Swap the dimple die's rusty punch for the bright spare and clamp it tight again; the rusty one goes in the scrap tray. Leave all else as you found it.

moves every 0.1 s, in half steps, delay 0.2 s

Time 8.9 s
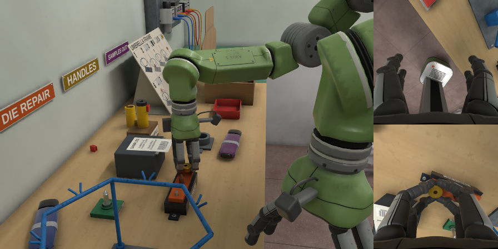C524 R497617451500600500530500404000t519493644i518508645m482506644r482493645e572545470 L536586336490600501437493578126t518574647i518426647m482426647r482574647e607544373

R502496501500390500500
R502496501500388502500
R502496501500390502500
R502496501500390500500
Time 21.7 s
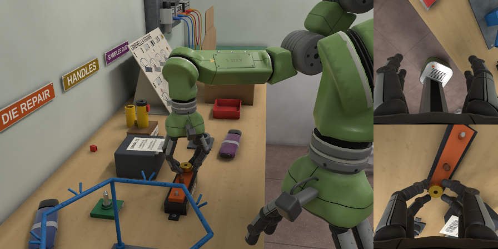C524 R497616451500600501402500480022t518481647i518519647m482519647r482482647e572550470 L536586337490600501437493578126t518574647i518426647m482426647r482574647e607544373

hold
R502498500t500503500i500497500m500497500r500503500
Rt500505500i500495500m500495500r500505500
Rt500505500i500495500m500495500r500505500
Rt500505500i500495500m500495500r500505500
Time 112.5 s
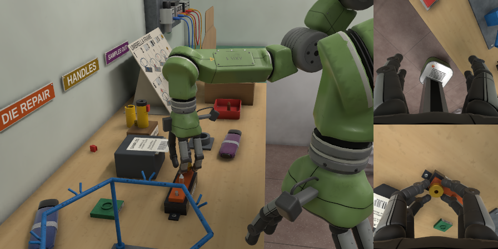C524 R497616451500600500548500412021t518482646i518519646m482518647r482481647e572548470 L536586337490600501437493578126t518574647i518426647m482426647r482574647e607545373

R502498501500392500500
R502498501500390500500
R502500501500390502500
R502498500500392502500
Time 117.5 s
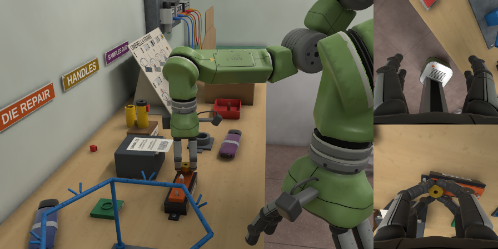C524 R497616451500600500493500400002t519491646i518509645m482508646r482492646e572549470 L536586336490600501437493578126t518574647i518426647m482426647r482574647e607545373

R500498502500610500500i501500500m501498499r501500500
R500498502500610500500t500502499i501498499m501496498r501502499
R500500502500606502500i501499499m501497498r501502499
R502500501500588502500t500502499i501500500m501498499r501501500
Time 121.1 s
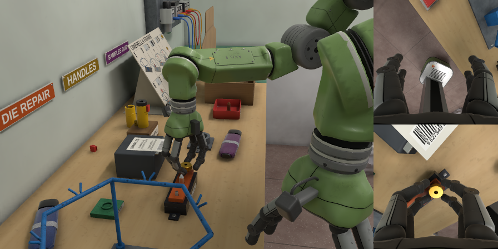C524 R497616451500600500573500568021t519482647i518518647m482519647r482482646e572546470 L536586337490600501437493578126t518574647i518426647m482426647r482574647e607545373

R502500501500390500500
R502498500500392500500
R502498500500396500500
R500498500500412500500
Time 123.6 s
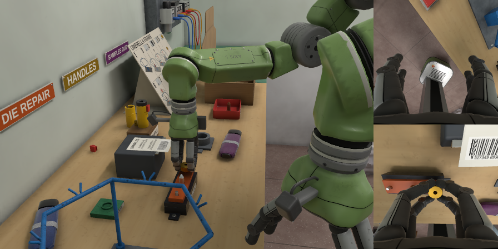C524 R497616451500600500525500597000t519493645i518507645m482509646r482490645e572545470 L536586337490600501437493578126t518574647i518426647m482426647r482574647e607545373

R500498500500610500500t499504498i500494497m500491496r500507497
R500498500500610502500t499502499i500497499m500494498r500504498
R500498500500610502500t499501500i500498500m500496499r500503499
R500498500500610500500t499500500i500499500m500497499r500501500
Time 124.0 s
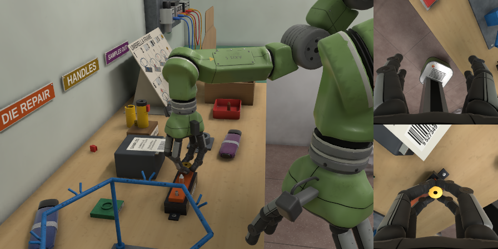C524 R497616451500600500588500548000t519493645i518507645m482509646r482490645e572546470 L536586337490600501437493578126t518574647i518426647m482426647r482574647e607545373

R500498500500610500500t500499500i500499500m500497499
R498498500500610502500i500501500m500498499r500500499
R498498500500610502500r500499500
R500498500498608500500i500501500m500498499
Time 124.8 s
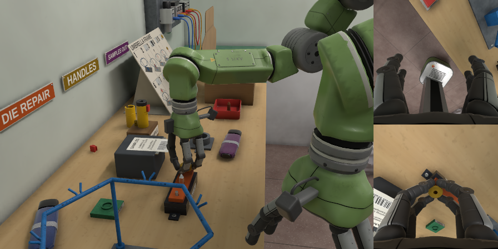C524 R497616451500600500552500414001t519492645i518509645m482511646r482489646e572549470 L536586337490600501437493578126t518574647i518426647m482426647r482574647e607545373

R500498502500610502500t499503499m500492497r500505498
R499498502500610500500t499502499i500496498
R499498502498610500500t499501500i500498499m500495498r500503499
R500498502500610502500t499500500i500499500m500496499r500502500
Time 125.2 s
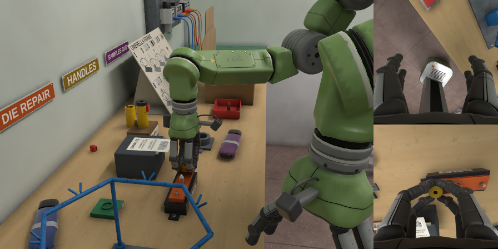C524 R497616451500600500463500407000t519493645i518507645m482510646r482490645e572549470 L536586336490599501437493578126t518574647i518426647m482426647r482574647e607545373

R501498504500610500500m500497499r500501500
R501498504500608500500t499500500i500501500m500498499
R500500502500588500500m500498499r500500499
R500500502500564502500t499500500i500501500
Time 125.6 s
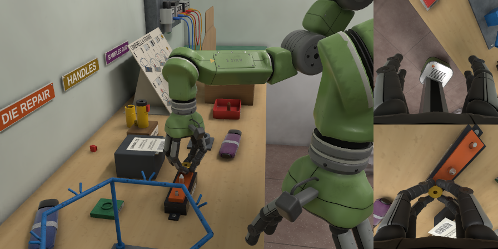C524 R497616451500600500407500463000t519492646i518508646m482510646r482489646e572550470 L536586336490600501437493578126t518574647i518426647m482426647r482574647e607545373

R503498503500536502500m500499500
Rt500501500i500499500m500497499r500502500
Rt500502499i500498499m500495498r500504499
hold
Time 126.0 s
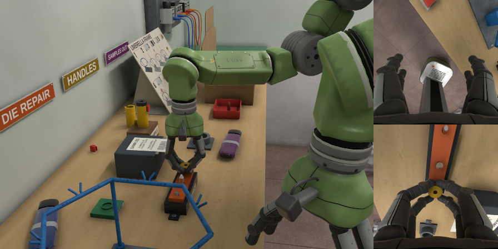C524 R497616451500600501400500503001t519491646i518508645m482510646r482488646e572550470 L536586336490600501437493578126t518574647i518426647m482426647r482574647e607545373

hold
R500500502498496500500t499499500i500501500m500499499r500501499
R500500502500488500500t499493501i500506501m500504500r500496500
R502498501500470500500t499490501i500510501m500508501r500493501
R502498501500450500500t499491501i500510501m500509501r500493501
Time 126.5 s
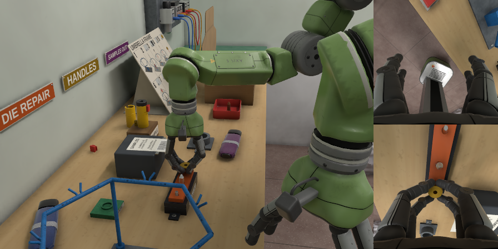C524 R497616451500600500400500502000t519492645i518508645m482510646r482489646e572550470 L536586336490600501437493578126t518574647i518426647m482426647r482574647e607545373

R502500501500424500500i500507501
R500500502500402500500i500503500m500503500r500498500
R502498500500392500500
R502498500502392500500
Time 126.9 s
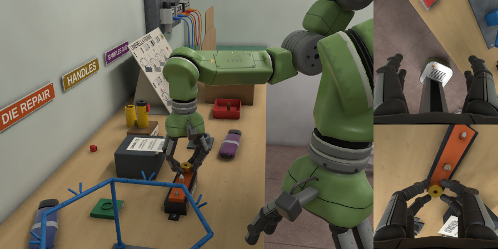C524 R497616451499600500406500466020t518482647i518518646m482518647r482482646e572550470 L536586337490600501437493578126t518574647i518426647m482426647r482574647e607545373

R502498500502392500500
R502500501500392500500
R502500501500390500500
R500498502500390500500
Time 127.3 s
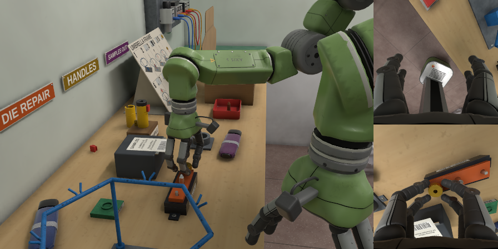C524 R497616451499600501450500413022t518481647i518519646m482519647r482481646e572549470 L536586337490600501437493578126t518574647i518426647m482426647r482574647e607545373

R502498500502390500500
R502500500502390500500
R502500500500392500500
R500498502500392500500
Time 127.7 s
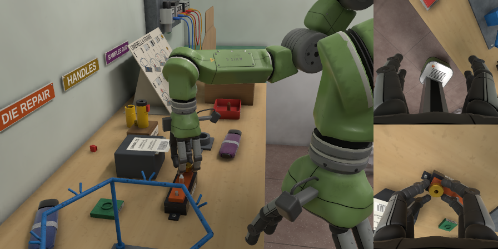C524 R497616451500600500539500408022t518481647i518519646m482519647r482481646e572549470 L536586337490600501437493578126t518574647i518426647m482426647r482574647e607545373

R502498501500392500500
R502498501500392500500
R502500501500390500500
R500498500500390500500
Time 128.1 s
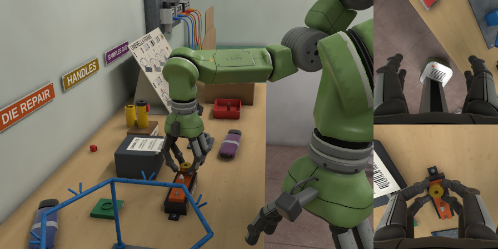C524 R497616451500600500589500455022t518481647i518519646m482519647r482481646e572548470 L536586337490600501437493578126t518574647i518426647m482426647r482574647e607545373

R500498500500392500500
R502498501500392500500
R502500501500390502500
R502500501500390502500
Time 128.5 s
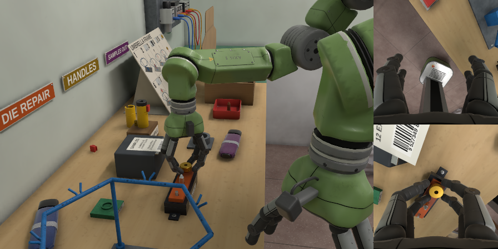C524 R497616451500600500590500543022t518481647i518519646m482519647r482481646e571547470 L536586337490600501437493578126t518574647i518426647m482426647r482574647e607545373

R502498500500392500500
R500496500500392500500
R502500501502392500500
R502500501500394500500
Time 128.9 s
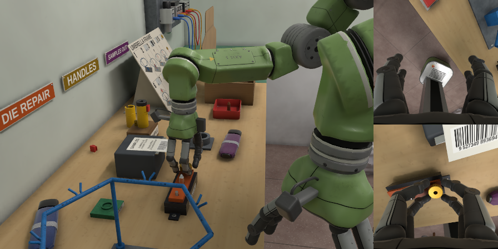C524 R497616451500600500540500592022t518481647i518519646m482519647r482481646e572546470 L536586337490600501437493578126t518574647i518426647m482426647r482574647e607545373

R502500501500412500500
R500498500500436500500
R502498500500466500500
hold
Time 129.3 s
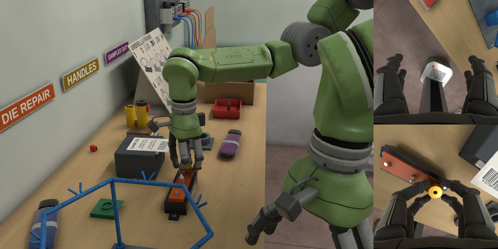C524 R497616451500600500464500593022t518481647i518519646m482519647r482481646e571545470 L536586337490600501437493578126t518574647i518426647m482426647r482574647e607545373

hold
R500498502500500500500
hold
hold
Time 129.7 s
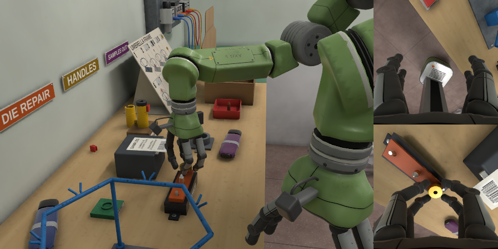C524 R497616451500600500445500583022t518481647i518519646m482519647r482481646e571544470 L536586337490600501437493578126t518574647i518426647m482426647r482574647e607545373

Rt500503500i500498500m500497500r500502500
Rt500505500i500496500m500495500r500504500
Rt500505500m500495500r500504500
Rt500505500i500496500m500495500r500504500
Ri500496500m500496500r500504500
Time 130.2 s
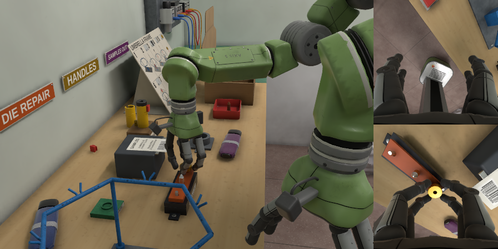C524 R497616451500600500444500583016t518485647i518517646m482516647r482484646e571544470 L536586337490600501437493578126t518574647i518426647m482426647r482574647e607545373

Ri500496500r500504500
Rt500504498i500495498m500494497r500506497
R502500501t500507496i500491496m500489495r500510495
R502500501500504500500t500508496i500491496m500489495r500511495
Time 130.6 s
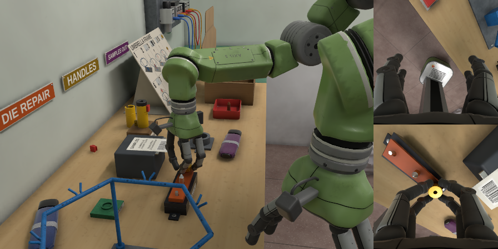C524 R497616451500600500444500583008t518488647i518512646m482512647r482487647e571544470 L536586336490600501437493578126t518574647i518426647m482426647r482574647e607545373

R500498500500524500500m500490496
R500498500500548500500t500507497i500492497m500490496
R500498500500576502500r500508497
R500498502499598502500t500508497i500491496m500488495r500510496
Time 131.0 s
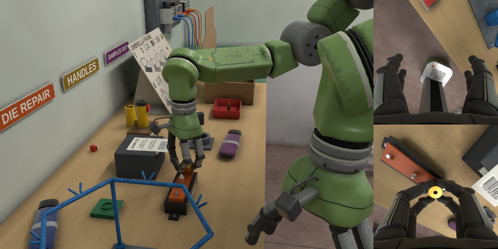C524 R497616451501600500455500589002t519491645i518508644m482509645r482490644e571544470 L536586337490600501437493578126t518574647i518426647m482426647r482574647e607545373

R500498500498608500500t500509496i500489495m500486494r500512495
R500498500500610500500t499510495i500488494m500485493r500514494
R500498500500610500500m500484492r500515493
R500498500500610500500i500488494
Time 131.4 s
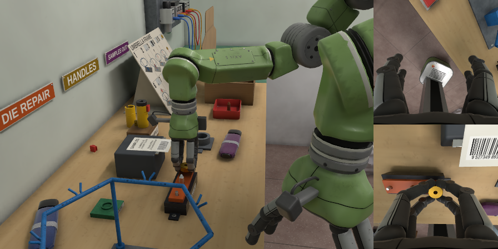C524 R497616451500600500525500597000t519492645i518507644m482508645r482491644e572546470 L536586337490599501437493578126t518574647i518426647m482426647r482574647e607545373

R500496500500610500500
R500496500500610502500
R500496500500610502500
R500496500500610502500
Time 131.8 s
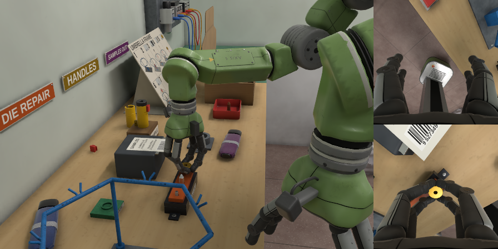C524 R497616451501600500582500557000t519493644i518507644m482508645r482492644e571547470 L536586337490600501437493578126t518574647i518426647m482426647r482574647e607545373

R500496500500610500500
R500496502500610500500
R500498502500610500500
R500498502500610502500
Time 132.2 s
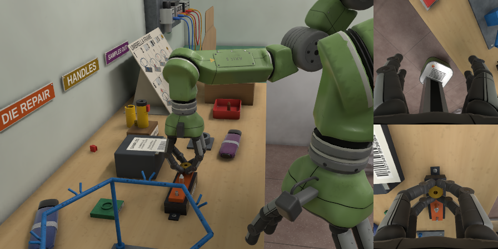C524 R497616451500600500595500469000t519493644i518507644m482508645r482492644e572548470 L536586337490600501437493578126t518574647i518426647m482426647r482574647e607545373

R500496502500610502500
R500496502500610500500
R499498502498610500500
R499498502498610500500
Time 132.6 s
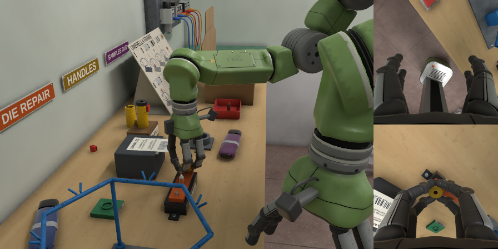C524 R497616451500600500542501409000t519493644i518507644m482508645r482492644e572549470 L536586336490600501437493578126t518574647i518426647m482426647r482574647e607545373

R500496502500610500500
R500496502500610500500
R500498502500610500500
R500498502500610500500
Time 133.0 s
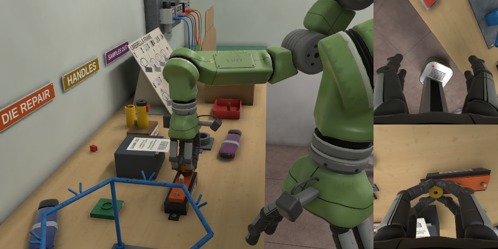C524 R497617451500600500463500407000t519493644i518507644m482508645r482492644e572549470 L536586336490600501437493578126t518574647i518426647m482426647r482574647e607545373

R500496502500608502500
R500496502500606502500
R500498502500588500500
R500498502498564500500
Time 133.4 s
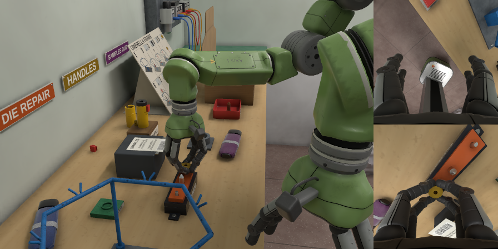C524 R497617451500600500411500454000t519493644i518507644m482508645r482492644e572550470 L536586336490600501437493578126t518574647i518426647m482426647r482574647e607545373

R500496502500536500500
R500496502500512500500
hold
hold
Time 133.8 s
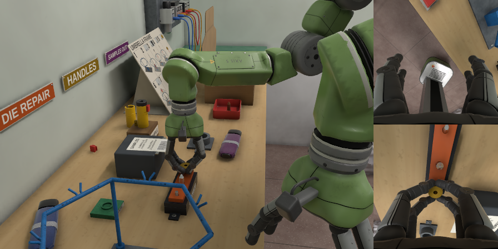C524 R497617451500600501400500502000t519493644i518507644m482508645r482492644e572550470 L536586336490600501437493578126t518574647i518426647m482426647r482574647e607545373

R500496502500496500500t499507497i500490496m500487494r500512495
R500496502500488500500t499500499i500499499m500496498r500503498
R500498502500470500500t499492501i500508502m500507501r500493501
R502498501500450500500t499490502i500511503m500511502r500491502
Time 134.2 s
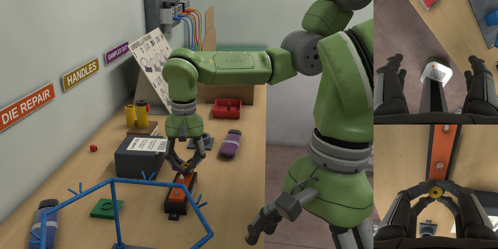C524 R497617451500600500400500500000t519492645i518507644m482508645r482491645e572550470 L536586336490600501437493578126t518574647i518426647m482426647r482574647e607545373

R502498501500424500500t499490502i500512503m500512502r500491502
R504500501500402500500t500493501i500507501m500507501
R502500501500392500500t500498500i500502500m500502500r500498500
R502500501500390500500t500501500
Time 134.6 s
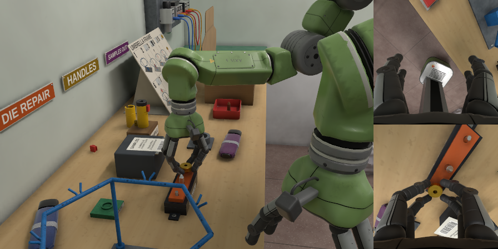C524 R497616451500600500410500457021t518481647i518518647m482518647r482482647e572550470 L536586337490600501437493578126t518574647i518426647m482426647r482574647e607545373

R502500501500392500500r500501500
R502498500500392500500
R502498500500390500500
R502498500500390500500
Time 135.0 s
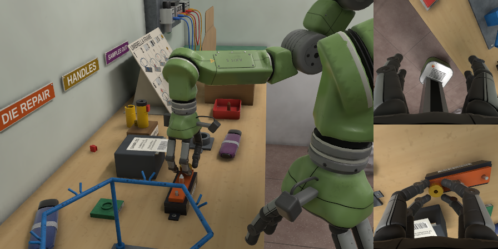C524 R497616451500600500469500405022t518481647i518519647m482519647r482481647e572549470 L536586337490600501437493578126t518574647i518426647m482426647r482574647e607545373

R502500501502392500500
R502500501502392500500
R502498500500390500500
R500498500500390500500
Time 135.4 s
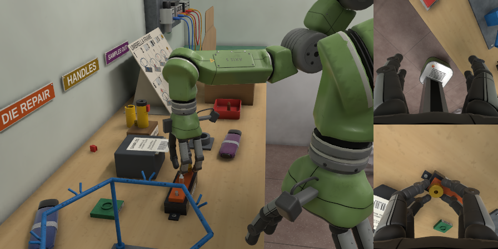C524 R497616451500600500547500412021t518481647i518519647m482519647r482482647e572549470 L536586337490600501437493578126t518574647i518426647m482426647r482574647e607545373

R500498502500392500500
R502498501500392500500
R502498501500390500500
R502500501500390500500
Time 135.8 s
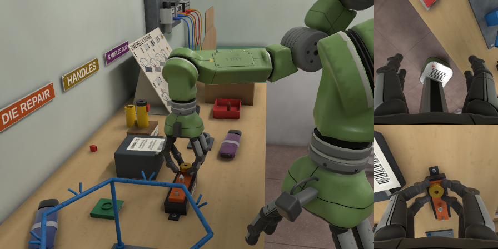C524 R497616451500600500596500474021t518481647i518519647m482519647r482482647e572548470 L536586337490600501437493578126t518574647i518426647m482426647r482574647e607545373

R500498500500392500500
R502500500500392500500
R502498500500392502500
R502500501500390500500
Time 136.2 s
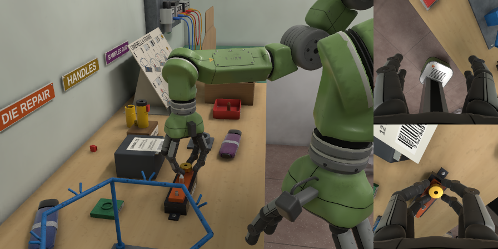C524 R497616451500600500585500552021t518481647i518519647m482519647r482482647e571547470 L536586337490600501437493578126t518574647i518426647m482426647r482574647e607545373

R502498501500390500500
R500498502500392500500
R502498501500392500500
R502498500500394500500
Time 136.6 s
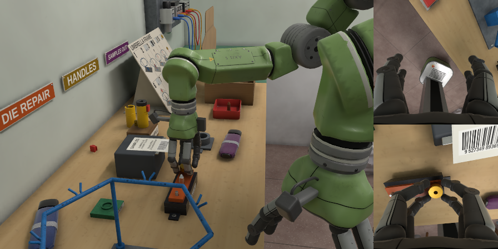C524 R497616451500600500530500595021t518481647i518519647m482519647r482482647e572546470 L536586337490600501437493578126t518574647i518426647m482426647r482574647e607545373

R502500500500412500500
R500498500500436500500
R500498502500466500500
hold
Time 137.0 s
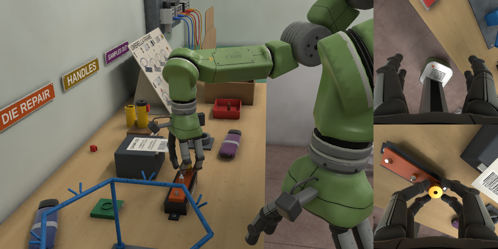C524 R497616451500600500453500588021t518481647i518519647m482519647r482482647e571545470 L536586337490600501437493578126t518574647i518426647m482426647r482574647e607545373

R502500501500498500500
hold
hold
Rt500503500i500497500m500497500r500503500
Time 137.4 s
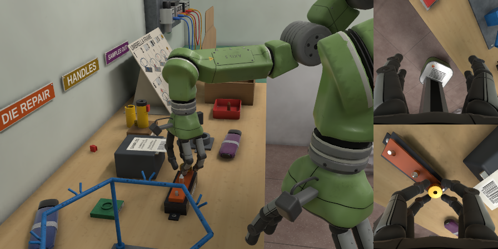C524 R497616451500600500444500583021t518481647i518519647m482519647r482482647e571544470 L536586337490600501437493578126t518574647i518426647m482426647r482574647e607545373

Rt500505500i500495500m500495500r500505500
Rt500505500i500495500r500505500
Rt500505500i500495500m500495500r500505500
Rt500502499i500497499m500497499r500503499
Rt500506497i500490496m500491496r500510496
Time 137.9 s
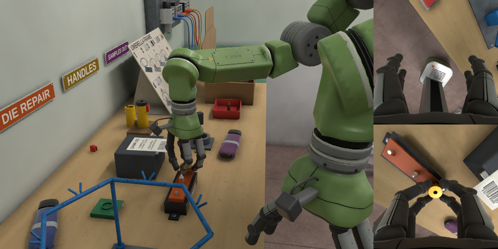C524 R497616451500600500444500583013t518486647i518515647m482515647r482485647e571544470 L536586337490600501437493578126t518574647i518426647m482426647r482574647e607545373

Rt500511495i500484493m500485493r500516493
Rt500513495i500482492m500483492r500519491
R500496500500504500500i500485493m500486494r500516492
R500496500500524500500m500486494
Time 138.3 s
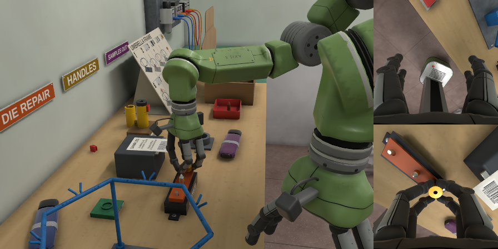C524 R497617451500600501444500583003t518490645i518509645m482509644r482491645e571544470 L536586336490600501437493578126t518574647i518426647m482426647r482574647e607545373

R500496500500548502500i500485493r500516493
R500496502499576502500i500486493r500515493
R500496502498598500500i500487495m500487495r500514494
R500498500500608500500t499508496i500489495m500489495r500512494
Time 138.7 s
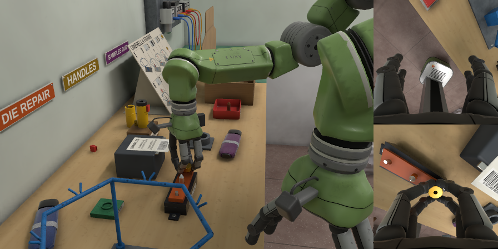C524 R497617451500600501467499594000t519492645i518507645m482508644r482492645e571545470 L536586337490600501437493578126t518574647i518426647m482426647r482574647e607545373

R500498500500610500500t499507497i500490496m500490496r500511495
R500498500500610502500t499505498i500493497m500492497r500509497
R500498502500610500500t500504498i500494497m500494497r500507497
R500498502500610500500t500503499i500496498m500495498r500505498
